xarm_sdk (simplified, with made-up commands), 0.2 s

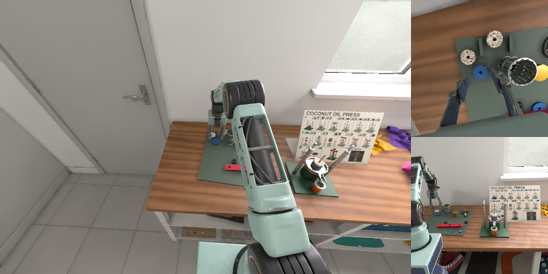R 678 114 67, 8 0 -100, 4 -100 0, 59. Base. Camera 2 140 737, 70 4 -71, 6 -100 0
arm.set_servo_cartesian([678.5, 113.8, 67.5, 179.8, -4.7, 2.4])
arm.set_gripper_position(365)
base.move(0.0, 0.0, 0.0)

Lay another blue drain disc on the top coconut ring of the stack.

arm.set_servo_cartesian([678.7, 111.7, 63.2, 179.9, -5.1, 2.4])
base.move(-0.1, -0.1, 0.0)
